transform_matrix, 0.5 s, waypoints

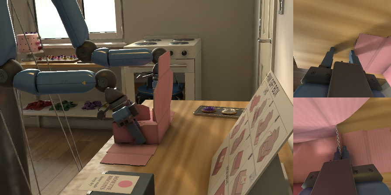R 516 -157 20, 49 0 -87, 0 -100 0, 7. L 499 255 12, 0 0 -100, 0 -100 0, 50. Base. Camera 806 -1195 435, -24 94 -25, 97 24 -4
right matrix: 0.871 0.001 0.491 0.516 -0.001 -1.000 0.003 -0.157 0.491 -0.003 -0.871 0.020; gripper: 0.007
left matrix: 1.000 0.005 0.000 0.499 0.005 -1.000 0.001 0.255 0.000 -0.001 -1.000 0.012; gripper: 0.050
base: 0.000 0.000 0.000

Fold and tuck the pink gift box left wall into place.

right matrix: 0.872 0.000 0.489 0.516 -0.001 -1.000 0.001 -0.157 0.489 -0.001 -0.872 0.006; gripper: 0.000
left matrix: 1.000 0.005 -0.009 0.501 0.005 -1.000 0.005 0.235 -0.009 -0.005 -1.000 0.051; gripper: 0.052
